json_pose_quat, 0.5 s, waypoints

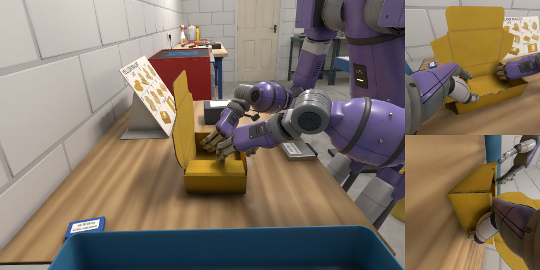R 493 -89 822, 68 -23 -70, 29 96 -3, 6, tips 13 33 123, 20 55 124, 4 53 126, -13 53 121. L 439 112 891, -7 -53 -85, -96 26 -8, 54, tips 18 -38 125, 21 -104 125, 5 -110 125, -10 -103 123. Base. Camera 650 695 1210, -16 -90 -39, -98 19 -4
{"right": {"position": [0.493, -0.089, 0.822], "rotation": [0.382, 0.127, 0.912, -0.071], "gripper": 0.006, "thumb": [0.013, 0.033, 0.123], "index": [0.020, 0.055, 0.124], "middle": [0.004, 0.053, 0.126], "ring": [-0.013, 0.053, 0.121]}, "left": {"position": [0.439, 0.112, 0.891], "rotation": [0.195, 0.577, -0.769, 0.196], "gripper": 0.054, "thumb": [0.018, -0.038, 0.125], "index": [0.021, -0.104, 0.125], "middle": [0.005, -0.110, 0.125], "ring": [-0.010, -0.103, 0.123]}, "base": [0.000, 0.000, 0.000]}

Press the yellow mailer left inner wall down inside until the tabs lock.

{"right": {"position": [0.493, -0.092, 0.814], "rotation": [0.393, 0.121, 0.909, -0.068], "gripper": 0.000, "thumb": [0.016, 0.044, 0.120], "index": [0.020, 0.055, 0.123], "middle": [0.004, 0.047, 0.123], "ring": [-0.013, 0.052, 0.121]}, "left": {"position": [0.443, 0.119, 0.890], "rotation": [0.196, 0.576, -0.771, 0.188], "thumb": [0.017, -0.038, 0.125], "index": [0.021, -0.106, 0.124], "middle": [0.005, -0.109, 0.125], "ring": [-0.012, -0.102, 0.124]}}
